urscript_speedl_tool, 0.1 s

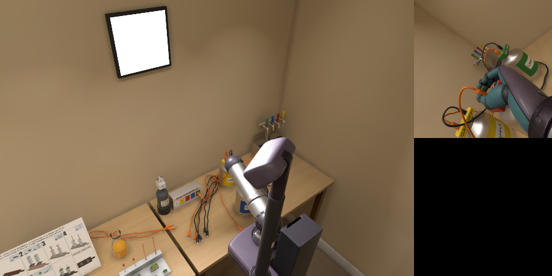R 305 1225 1383, -58 -10 81, 82 -3 58, 9, tips 15 34 124, 25 57 125, 6 58 125, -10 43 56, -22 42 51. Base. Camera 2266, 0 58 81, 100 0 0

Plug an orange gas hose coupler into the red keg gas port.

speedl(in_tool([-0.012, 0.000, -0.004, 0.00, 0.00, 0.00]), a=5)
rq_move(255)
set_thumb([0.000, 0.000, 0.000])
set_index([0.000, 0.000, 0.000])
set_middle([0.000, 0.000, 0.000])
set_ring([0.000, 0.000, 0.000])
set_little([0.000, 0.000, 0.000])
set_base([0.000, 0.000, 0.00])
